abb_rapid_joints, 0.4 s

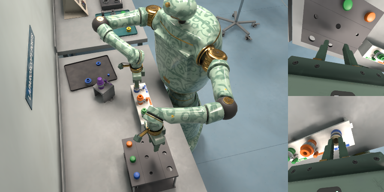R joints 104 21 -101 124 -121 96 -75, 344 -42 143, 0 0 -100, -51 -86 0, 14. L joints 110 56 -95 86 134 -116 -124, 537 362 231, 0 0 -100, -23 -97 0, 40. Torso joints 285. Base. Camera 920 810 1254, -38 -52 -76, -80 59 0
T_ROB_R: MoveAbsJ [103.7,20.7,-100.5,124.2,-121.1,96.3,-75.2], vmax, fine, tool0;
T_ROB_R: g_MoveTo 14.2;
T_ROB_L: MoveAbsJ [109.8,55.7,-94.8,86.4,133.9,-115.6,-124.1], vmax, fine, tool0;
T_ROB_L: g_MoveTo 39.7;
Set_torso [284.9];
Set_base [0.0,0.0,0.0];

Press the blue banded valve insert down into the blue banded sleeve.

T_ROB_R: MoveAbsJ [101.8,20.5,-102.4,123.5,-123.0,94.8,-74.7], vmax, fine, tool0;
T_ROB_L: MoveAbsJ [109.8,55.4,-94.8,86.0,134.0,-115.8,-124.2], vmax, fine, tool0;
Set_torso [283.7];
